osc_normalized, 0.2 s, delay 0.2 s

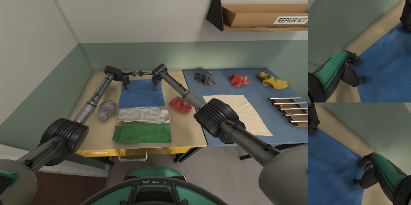R 681 -8 796, 3 0 -100, 100 4 3, 45, tips 15 16 125, 21 76 125, 4 76 125, -13 77 122, -28 78 109. L 674 194 795, 3 0 -100, -100 -3 -3, 45, tips 15 -16 124, 21 -76 125, 4 -76 125, -13 -77 122, -27 -79 109. Base. Head 0 46. Camera 125 0 1303, 61 0 -79, 0 -100 0

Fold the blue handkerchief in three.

[0.000, 0.000, 0.000, 0.000, 0.000, 0.000, 0.12, -0.002, 0.010, -0.006, 0.000, 0.000, 0.000, 0.000, 0.000, 0.000, 0.000, 0.000, 0.000, 0.000, 0.000, 0.000, 0.000, 0.000, 0.000, 0.000, 0.000, 0.000, 0.14, 0.001, -0.007, 0.000, 0.000, 0.000, 0.000, 0.000, 0.000, 0.000, 0.000, 0.000, 0.000, 0.000, 0.000, 0.000, 0.000, 0.000, 0.000, 0.000, 0.000]
